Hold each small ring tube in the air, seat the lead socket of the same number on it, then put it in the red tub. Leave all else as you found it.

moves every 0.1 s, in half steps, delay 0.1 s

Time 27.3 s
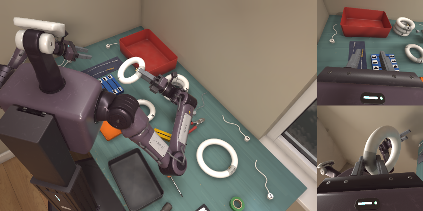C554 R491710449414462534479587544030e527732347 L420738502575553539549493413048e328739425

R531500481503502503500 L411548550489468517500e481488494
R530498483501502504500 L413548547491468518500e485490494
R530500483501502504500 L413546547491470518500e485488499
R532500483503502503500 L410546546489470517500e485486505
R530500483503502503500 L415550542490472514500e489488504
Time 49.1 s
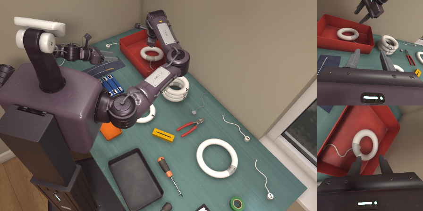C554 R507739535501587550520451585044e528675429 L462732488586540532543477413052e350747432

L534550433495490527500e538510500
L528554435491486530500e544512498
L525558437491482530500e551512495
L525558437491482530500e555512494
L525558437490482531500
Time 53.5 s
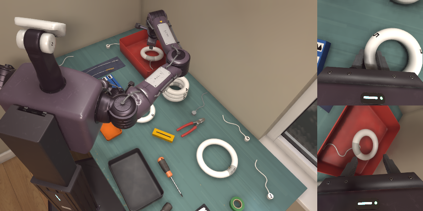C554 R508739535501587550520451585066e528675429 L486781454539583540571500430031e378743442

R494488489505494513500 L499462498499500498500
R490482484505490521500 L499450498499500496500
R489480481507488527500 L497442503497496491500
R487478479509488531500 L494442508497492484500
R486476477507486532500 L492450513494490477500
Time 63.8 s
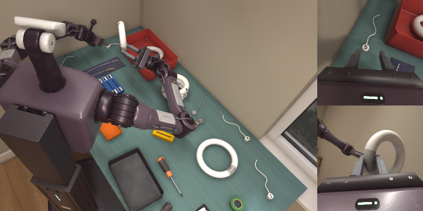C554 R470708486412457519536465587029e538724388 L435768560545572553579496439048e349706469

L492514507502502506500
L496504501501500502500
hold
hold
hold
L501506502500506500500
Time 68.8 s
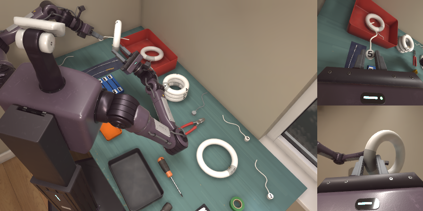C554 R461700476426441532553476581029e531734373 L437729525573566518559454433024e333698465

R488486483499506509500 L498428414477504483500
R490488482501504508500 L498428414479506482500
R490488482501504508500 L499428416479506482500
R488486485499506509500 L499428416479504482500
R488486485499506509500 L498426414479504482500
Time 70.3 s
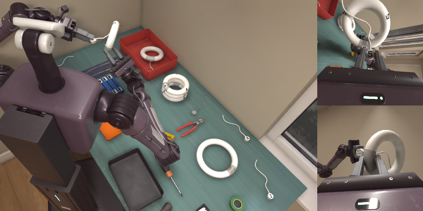C554 R455693468441431541565488575029e523740363 L441685468593534487527411463023e316699451

L506502494
hold
hold
hold
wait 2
L502500499
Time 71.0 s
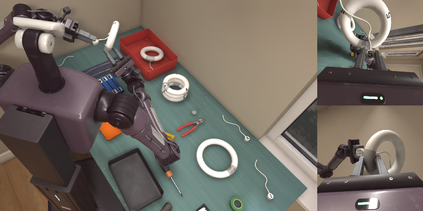C554 R455693468441431541565488575029e523740363 L443685468593534487527411463024e317700452

R503498497
hold
hold
R499500496 L499500498
hold
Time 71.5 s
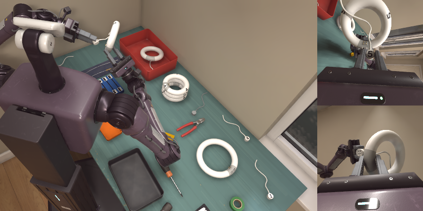C554 R455693468441431541565488575029e523740363 L443686468593534487527411463024e317700452

L503500503
L510502509
L519508519
L527512529502498499500
L529514528
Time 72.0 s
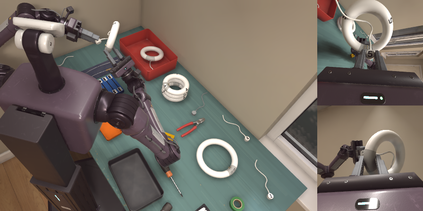C554 R455693468441431541565488575029e523740363 L447687473593534487527411462023e322701456

L525512519
L519508506
L511506496502498499500
L506504492
hold
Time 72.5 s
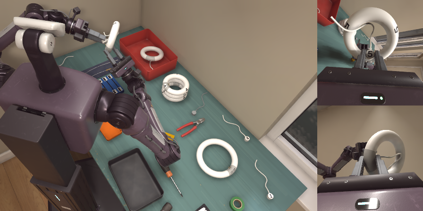C554 R455693468441431541565488575029e523740363 L451690475594533488527412462024e325703458

R499498498
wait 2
L499500496500500500504
L500502494
L501502491
L503502490
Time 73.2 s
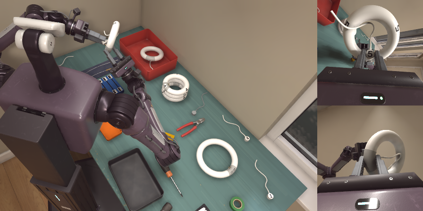C554 R455693468441431541565488575029e523740363 L452691474594533488527411462024e325703458

L505504490500502500500
L507506489
L509508484
L512510479
L513512476
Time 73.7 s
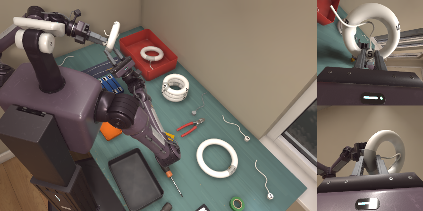C554 R455694468441430540565488575029e523740362 L453691473594533489527411462024e325704458

L514512474
L516512473
L515512476498504501500
L513512476
L510508480
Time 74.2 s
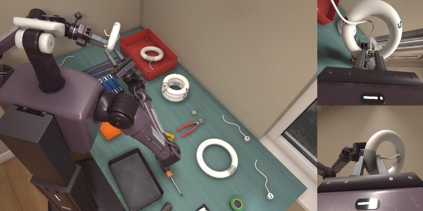C554 R456694467441430540565488575029e523740362 L454693471594533490527411462024e326705457

L502502489
L496496499
L492492507
L489488510
L490490508
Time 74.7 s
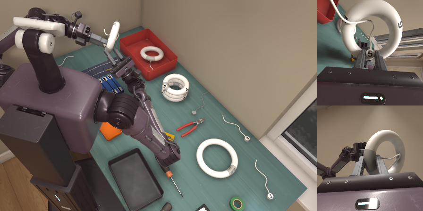C554 R455693468441431541565488575029e523740363 L453692472594533488526411463024e326704458

hold
hold
L495494504502498499510
L494494506502498499509
hold
hold
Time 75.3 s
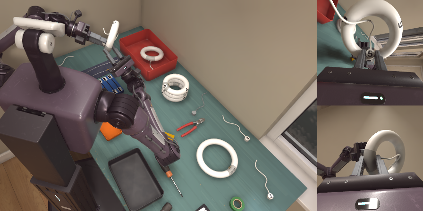C554 R454693468440431541565488575029e523740363 L452691473594533488526411462031e325703458

hold
L495498498
L489496498
L478492499
R499498498 L471488502
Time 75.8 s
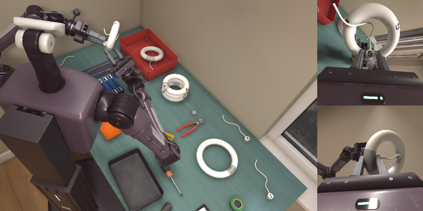C554 R455693468441431541565488575029e523740363 L451691474594533488527411462033e324703457

R503498501497502499500 L468486500503502501500
R505498509492504496500 L472488499506502504500
R513498521487508492500 L483490500511504507500
R519500531482512489500 L493492498513506508500
R526500540476514487500 L502494499517506511500
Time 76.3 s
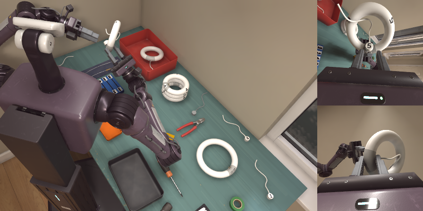C554 R456693471440435547567491574029e525739362 L444688474592536488528414458033e320700455

R528500543473516484500 L506496498517508513500
R530500545473516482500 L508494497519508512500
R530502545471516483500 L505494496518506511500
R530502545471518483500 L506496498518506511500
R530502543473518482500 L506496498519508512500
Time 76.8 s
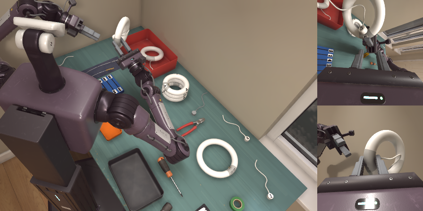C554 R464694483440459569576498565029e532732363 L445687474587548489533425442033e325694460

R530500543473516482500 L502496499517508513500
R530502543471516483500 L497496503517506511500
R531502542471516483500 L486500509514502510500e499472503
R531502542470516481500 L474502515511500509500e484474491
R531502540472516480500 L458504525509500508500e473476482
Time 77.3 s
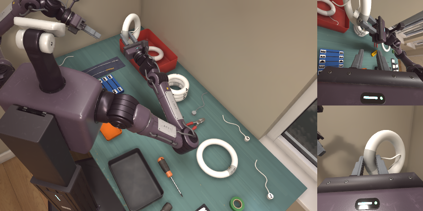C554 R473695496448490585585501552029e540724371 L445686476581558493537439430033e329686464

R533506540473518482500 L447506531506498506500e467482478
R533514541471518483500 L442508535506496504500
R538526542471516483500 L442508535506498504500
R542544543471516483500 L443510537504498505500e471486472
R546556541471516483500 L445508536504496505500e473482471
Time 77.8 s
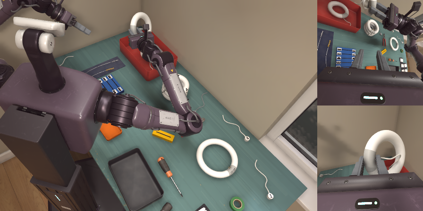C554 R483699508464523590593499538029e543716386 L431688485578563498541446426033e320683458

R548564541473516482500 L449506530504496505500e478488480
R548568541473516482500 L458506525504498505500
R548570541471516483500 L470504517503498503500
R550568540471518483500 L482502510
R543560534473516484500 L492500503
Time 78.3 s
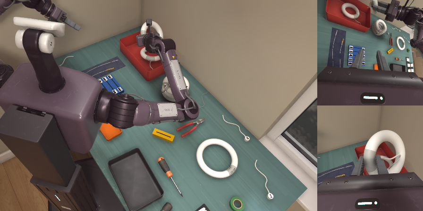C554 R496717520483552584597492524029e540713401 L419690493575566502545451426033e314680452

R537550527478512486500
R527534518485508488500
R518520509491506492500
R507506502
hold
